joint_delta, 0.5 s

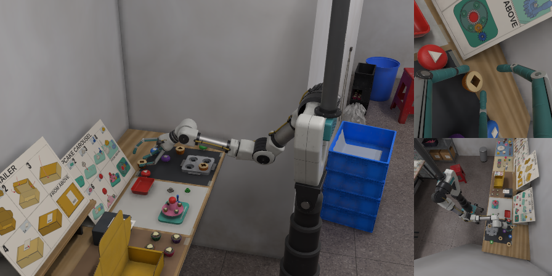R joints 33 10 -19 75 19 -49 59, 839 -173 847, 77 23 -60, 54 -74 40, 65, tips 0 -39 200, 34 19 199, -33 20 200. Torso joints 398. Base. Camera -193 1438 2015, 34 -80 -49, -92 -39 0

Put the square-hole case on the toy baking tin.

R504496498478500517496501t500500500i500500500m499501500 B500500500
